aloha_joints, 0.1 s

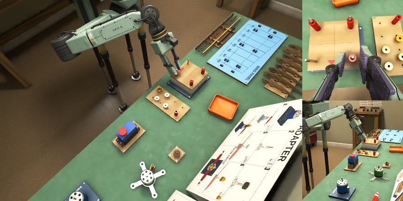R joints 74 97 -62 140 87 -84 -120, 633 8 951, 55 9 -83, 16 -99 -1, 26. Torso joints 591. Camera 1095 -364 1648, -47 24 -85, 56 83 -8
[1.297, 1.689, -1.090, 2.452, 1.516, -1.471, -2.095, 0.22, 0.591]

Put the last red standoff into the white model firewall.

[1.282, 1.722, -1.030, 2.380, 1.573, -1.507, -2.116, 0.22, 0.591]
